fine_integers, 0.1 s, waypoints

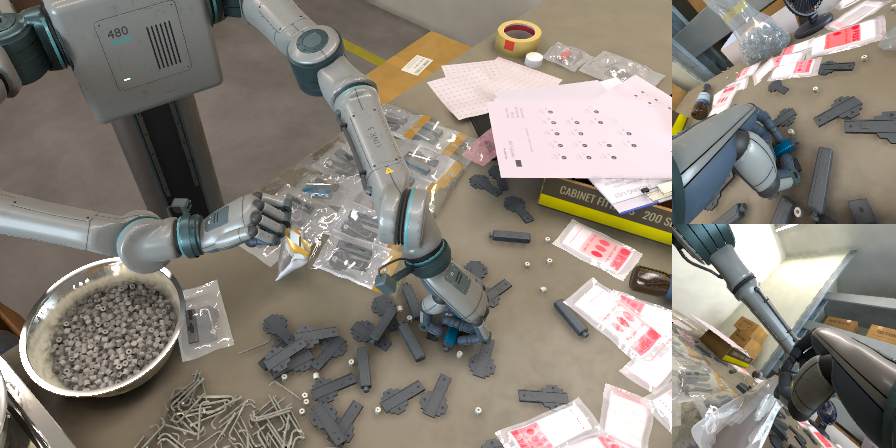R 571 69 902, 34 75 -56, 22 52 83, 0, tips 17 40 104, 20 50 102, 7 32 70, -8 29 64, -17 31 56. L 787 209 782, 3 -14 -99, -79 -61 7, 6, tips 17 -30 104, 18 -66 105, 6 -36 87, -8 -31 78, -18 -32 71. Camera 1129 -127 1562, -60 29 -74, 48 88 -5
57117,6916,90195,5427,25527,13490,0,1664,3987,10392,2035,5045,10175,675,3216,7017,-800,2893,6390,-1697,3083,5636,78731,20945,78169,27123,-13290,1309,622,1744,-2990,10413,1802,-6589,10513,637,-3635,8656,-825,-3118,7827,-1816,-3191,7056

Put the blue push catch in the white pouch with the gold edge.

56513,7205,90686,4627,25953,13688,75,1877,5285,9497,2232,3961,9371,670,3200,6999,-771,2925,6328,-1674,3097,5738,78737,20899,77941,27127,-13282,1323,673,1747,-2949,10433,1797,-6606,10524,633,-3660,8694,-827,-3113,7800,-1777,-3216,7116
